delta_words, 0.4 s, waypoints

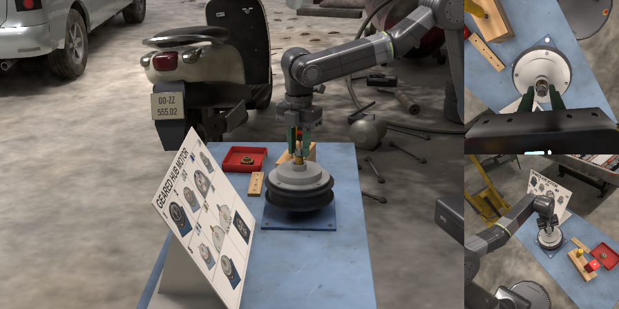R 143 625 1531, -1 100 0, 80 0 -60, 30. Base. Camera 806, -2 38 92, 100 4 0

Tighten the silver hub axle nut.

R right 0 ccw 46
